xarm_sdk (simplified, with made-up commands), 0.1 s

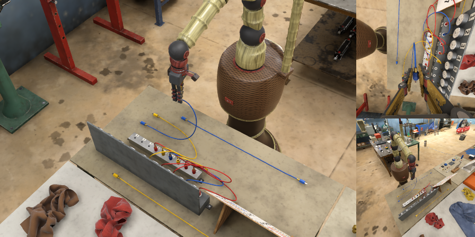R 606 22 410, 1 -6 -100, 96 27 -1, 17. Base. Camera 1509 977 1792, -44 -48 -76, -69 73 -6
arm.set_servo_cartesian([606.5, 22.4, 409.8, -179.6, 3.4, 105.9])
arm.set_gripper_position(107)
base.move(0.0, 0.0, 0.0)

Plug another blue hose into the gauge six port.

arm.set_servo_cartesian([618.8, 9.8, 366.9, -180.3, -10.2, 97.9])
arm.set_gripper_position(0)
base.move(0.0, 0.1, 0.0)
